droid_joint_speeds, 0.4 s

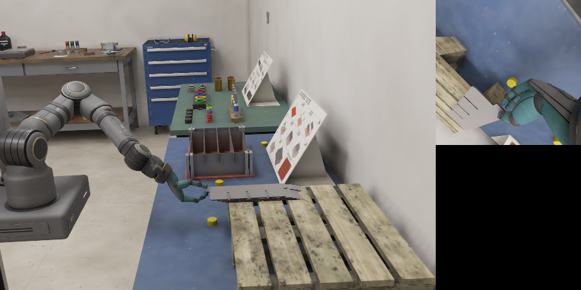R joints -74 69 -70 129 -31 -41 -92, 551 25 889, 100 -2 0, 0 0 -100, 10, tips 13 28 104, 20 50 105, 5 51 106. Torso joints 533. Base. Camera 556 -1207 1444, 3 95 -32, 100 -4 -3

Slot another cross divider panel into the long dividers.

[0.05, 0.00, 0.01, -0.08, -0.03, 0.03, 0.02, 0.99, 0.000, 0.011, 0.000, 0.000, -0.010, 0.001, 0.000, -0.015, -0.002, 0.000, 0.000, 0.000, 0.000]
